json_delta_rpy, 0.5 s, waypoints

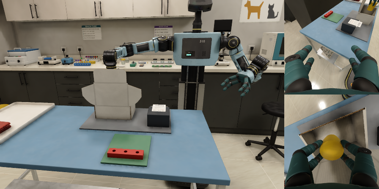R 478 -503 151, 0 0 -100, 28 96 0, 40, tips 19 -28 130, 19 29 131, -19 28 130, -19 -27 130. L 486 171 200, 47 -67 -57, -82 -57 0, 96, tips 19 56 131, 19 -56 131, -19 -56 131, -19 57 131. Base. Camera 1505 -116 514, -92 -19 -33, -19 98 -2

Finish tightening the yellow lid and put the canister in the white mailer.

{"right": {"position": {"x": 0.5, "y": -0.7, "z": -76.6}, "rotation": {"roll": 0.0, "pitch": -0.1, "yaw": 0.2}, "grip": 0.23, "thumb": {"thumb_x": -0.5, "thumb_y": 27.7, "thumb_z": -10.7}, "index": {"index_x": 0.0, "index_y": -41.6, "index_z": -20.3}, "middle": {"middle_x": 0.0, "middle_y": -40.5, "middle_z": -20.1}, "ring": {"ring_x": 0.0, "ring_y": 39.9, "ring_z": -19.3}}, "left": {"position": {"x": 0.2, "y": -0.2, "z": -0.2}, "rotation": {"roll": -0.1, "pitch": 0.0, "yaw": 0.0}, "grip": 0.53, "thumb": {"thumb_x": 0.0, "thumb_y": -17.4, "thumb_z": 0.1}, "index": {"index_x": 0.0, "index_y": 18.0, "index_z": 0.0}, "middle": {"middle_x": 0.0, "middle_y": 17.2, "middle_z": 0.0}, "ring": {"ring_x": 0.0, "ring_y": -19.6, "ring_z": 0.0}}}
